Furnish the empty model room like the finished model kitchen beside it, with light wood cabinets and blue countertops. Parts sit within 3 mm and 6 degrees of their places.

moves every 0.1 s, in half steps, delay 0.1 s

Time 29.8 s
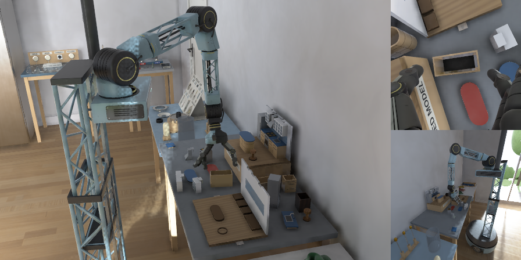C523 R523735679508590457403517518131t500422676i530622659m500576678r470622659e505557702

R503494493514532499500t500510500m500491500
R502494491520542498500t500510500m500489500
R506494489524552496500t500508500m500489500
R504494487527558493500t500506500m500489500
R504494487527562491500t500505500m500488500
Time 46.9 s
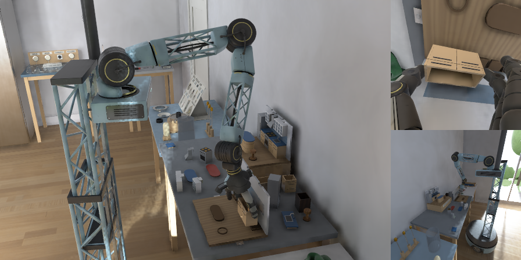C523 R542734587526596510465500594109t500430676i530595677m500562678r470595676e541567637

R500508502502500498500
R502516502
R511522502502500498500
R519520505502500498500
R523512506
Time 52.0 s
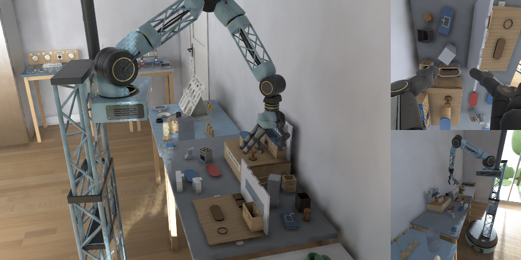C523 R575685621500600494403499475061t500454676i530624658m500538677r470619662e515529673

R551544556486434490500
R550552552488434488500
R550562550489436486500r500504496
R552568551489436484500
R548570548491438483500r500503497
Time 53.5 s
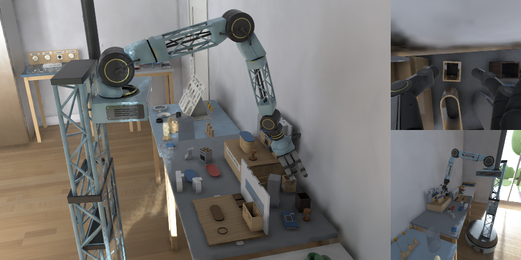C523 R607730653540592502507499400065t500454676i530625657m500542678r470619662e539558639

R497504496502500500500r500503497
Rr500503497
Rr500503497
R496504501502498500500t500501500m500499500r500508493
R494510499506494501500t500504500i500498502m500494500r500507494
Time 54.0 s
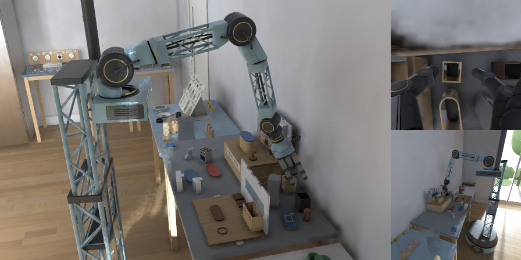C523 R607731653541591503508500400065t500454676i530625657m500542678r470616664e540560634

R491518498511490502500t500501500i500500499m500499500r500508493e515524406
R489522498515486503500t500503500i500499500m500497500e516534375
R486530499517484503500t500501500i500501499m500502500e513552359
R486534501519482503500i500505496r500505496e506564357
R488540500517484503500i500505496e499568376
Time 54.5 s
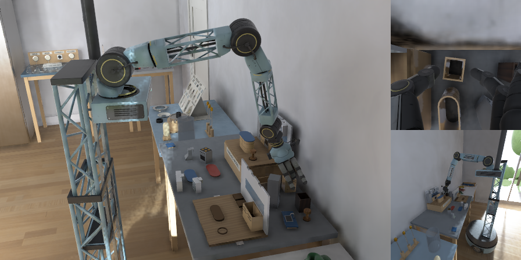C523 R604736654538591514517509402060t500457676i530620661m500540678r470621660e543566614

R494540499513490502500e498566413
R496538501508494501500r500501499e499556449
R496532501e500540476
R498522498502500500500i500498502
R500518498i500497502
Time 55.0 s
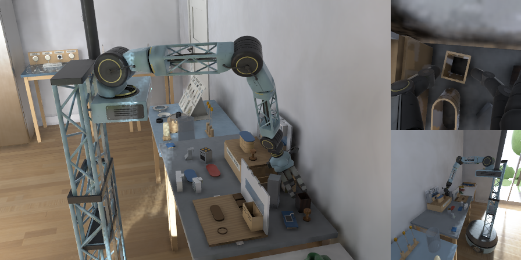C523 R603745654536590524525516404061t500457676i530626655m500541678r470625657e543579598

Ri500498502
Ri500497502
R500506498
Ri500503497
Ri500503497
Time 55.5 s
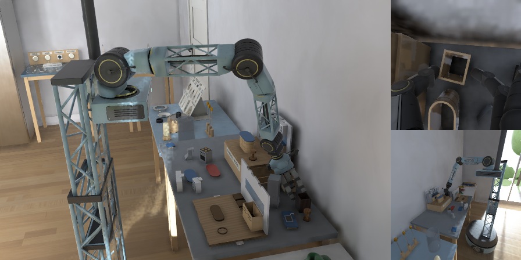C523 R603747654536590525524516404061t500457676i530621660m500541678r470625657e543581597

R498498502i500503497
Ri500503497
Ri500503497
Ri500503497
hold
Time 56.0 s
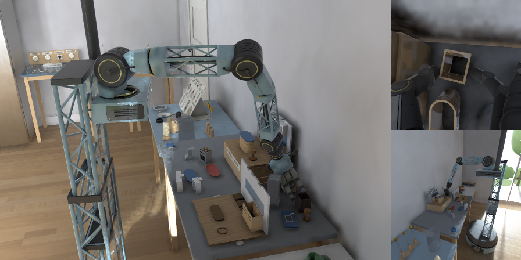C523 R602747654535590526524518405061t500457676i530619662m500541678r470625657e543581596

Rt500502500i500506494m500498500
Rt500505500i500507494m500495500
hold
Rt500505500m500495500
Rt500505500m500495500
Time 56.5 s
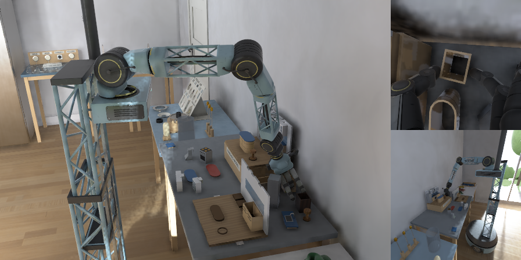C523 R602747654535590526524518405054t500460676i530623659m500537678r470625657e543581596

Rt500505500m500495500
Rt500501500m500498500
Rt500504499i500498501m500492498r500497503
Rt500508498i500494505m500486497r500493506
Rt500510498i500491508m500485496r500493506
Rt500511497i500492506m500484496r500492506
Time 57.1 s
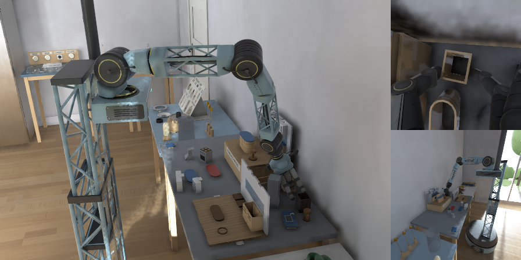C523 R602747654535590526524518405048t500463676i530620661m500534678r470623659e543581596

R500496500i500494504r500492506
R500494500t500510498i500495504r500492506
R500486500i500493504r500492505
R498480500i500493504r500492505
R500468500i500495503r500492505
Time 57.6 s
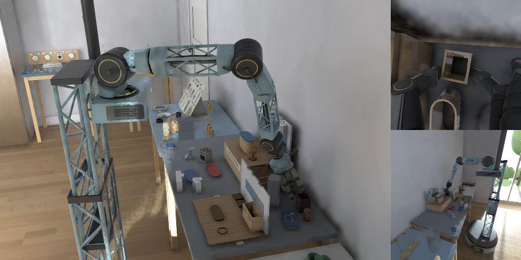C523 R602745654535590526524518405047t500464676i530607670m500534678r470609669e543579596

R500462500i500494503r500492505
R500462500
R498472500
Ri500496502
R500496500i500496502
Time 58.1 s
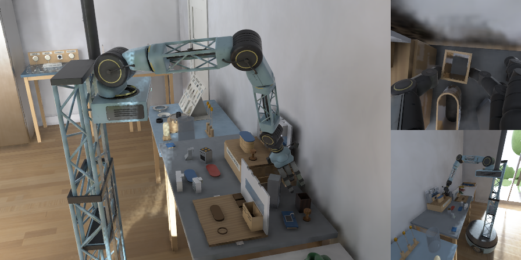C523 R602737654536590526524517405047t500464676i530600674m500534678r470600674e542572596

hold
hold
Ri500498501
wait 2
R502500500
hold
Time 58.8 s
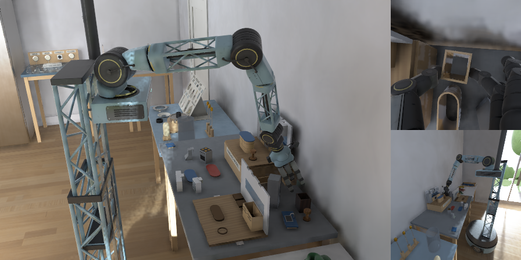C523 R602737654535590526524518405047t500464676i530596676m500534678r470600675e542571596

hold
hold
R498484500
R498464500
R500440500
R498424500
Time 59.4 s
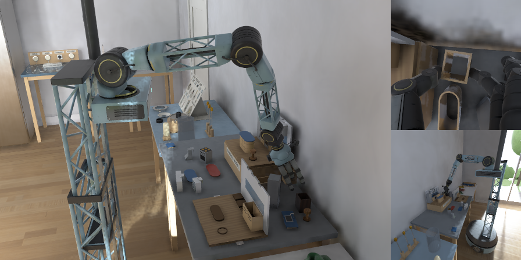C523 R602734654536590526524518405047t500464676i530596676m500534678r470600675e542568596

R496404499500502500500
R487392496500504500500
R472390491500510500500
R455396488500514502500
R438406483500520502500
